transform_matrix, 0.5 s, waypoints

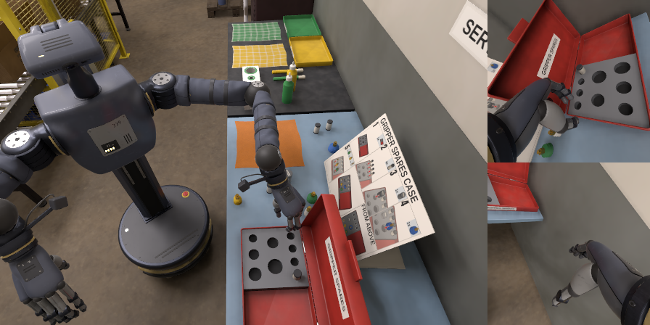R 515 -250 239, 0 0 -100, 100 0 0, 96, tips 15 -12 123, 21 106 124, 4 106 125, -13 107 122, -28 104 102. L 646 294 103, 1 0 -100, -100 2 -1, 37, tips 15 -21 125, 24 -73 125, 7 -73 126, -10 -40 66, -21 -39 60. Base. Camera 897 -18 880, -52 35 -78, 60 80 -4
right matrix: 0.000 1.000 -0.002 0.515 1.000 0.000 0.001 -0.250 0.001 -0.002 -1.000 0.239; gripper: 0.096; thumb: 0.015 -0.012 0.123; index: 0.021 0.106 0.124; middle: 0.004 0.106 0.125; ring: -0.013 0.107 0.122; little: -0.028 0.104 0.102
left matrix: -0.019 -1.000 0.009 0.646 -1.000 0.019 0.004 0.294 -0.004 -0.009 -1.000 0.103; gripper: 0.037; thumb: 0.015 -0.021 0.125; index: 0.024 -0.073 0.125; middle: 0.007 -0.073 0.126; ring: -0.010 -0.040 0.066; little: -0.021 -0.039 0.060
base: 0.000 0.000 0.000

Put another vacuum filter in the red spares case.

right matrix: 0.000 1.000 -0.001 0.515 1.000 0.000 0.000 -0.250 0.000 -0.001 -1.000 0.239
left matrix: -0.108 -0.994 0.000 0.487 -0.994 0.108 0.002 0.371 -0.002 0.000 -1.000 0.082; middle: 0.007 -0.074 0.126
base: 0.000 0.000 -0.001
